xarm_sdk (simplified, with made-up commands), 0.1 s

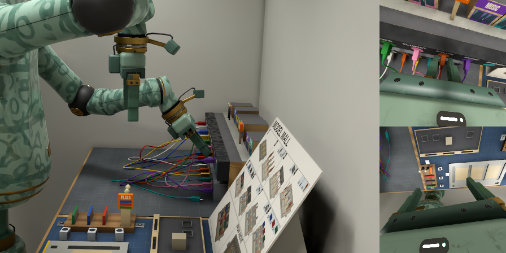R 325 -177 299, 0 0 -100, 0 -100 0, 110. L 558 132 121, 64 -10 -76, -16 -99 0, 22. Base. Camera 222 -1349 539, 19 96 -23, 98 -18 3
right.set_servo_cartesian([324.5, -177.2, 298.9, -180.0, 0.1, 0.0])
right.set_gripper_position(850)
left.set_servo_cartesian([557.9, 131.6, 120.6, -179.7, -40.3, -9.4])
left.set_gripper_position(169)
base.move(0.0, 0.0, 0.0)

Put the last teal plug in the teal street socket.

right.set_servo_cartesian([324.8, -177.3, 298.9, -180.0, 0.1, 0.0])
left.set_servo_cartesian([554.3, 132.3, 123.8, -179.7, -40.4, -9.4])
base.move(0.2, 0.0, 0.0)
